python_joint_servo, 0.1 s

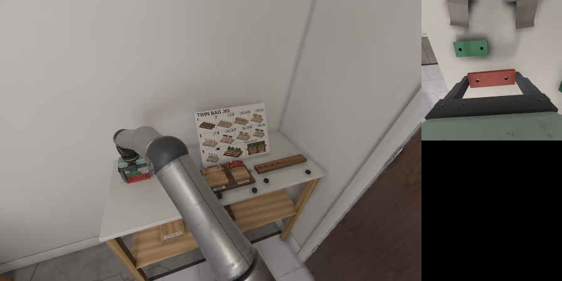R joints -23 52 4 64 -4 64 28, 642 280 61, 1 0 -100, -1 -100 0, 103. Torso joints 450. Base. Camera 16 123 677, 77 -25 -59, -31 -95 0
arm.servo_j([-0.397, 0.904, 0.077, 1.116, -0.072, 1.118, 0.486])
arm.gripper.move(0.103)
torso.move(0.450)
base.move(0.000, 0.000, 0.000)

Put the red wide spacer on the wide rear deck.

arm.servo_j([-0.346, 0.819, 0.079, 1.191, -0.067, 1.131, 0.439])
arm.gripper.move(0.092)
